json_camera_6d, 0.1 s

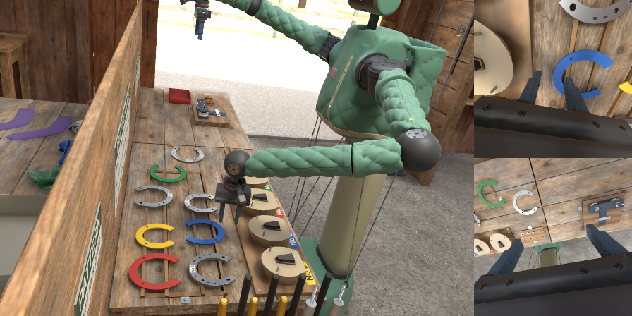R -177 -568 1737, -15 88 45, -19 -47 86, 110. L -27 202 1250, -14 88 45, -99 -12 -8, 40. Base. Camera 1664, 15 -88 -44
{"right": {"position": [-0.177, -0.568, 1.737], "rotation": [-0.970, -0.041, -0.239, -0.193, -0.468, 0.862], "gripper": 0.110}, "left": {"position": [-0.027, 0.202, 1.250], "rotation": [0.020, 0.453, -0.891, -0.989, -0.120, -0.083], "gripper": 0.040}, "base": [0.000, 0.000, 0.000]}

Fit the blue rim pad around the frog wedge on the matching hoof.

{"right": {"position": [-0.178, -0.568, 1.737], "rotation": [-0.970, -0.040, -0.239, -0.193, -0.467, 0.863], "gripper": 0.110}, "left": {"position": [-0.048, 0.221, 1.275], "rotation": [0.006, 0.452, -0.892, -0.989, -0.128, -0.072], "gripper": 0.040}, "base": [0.000, 0.000, -0.001]}
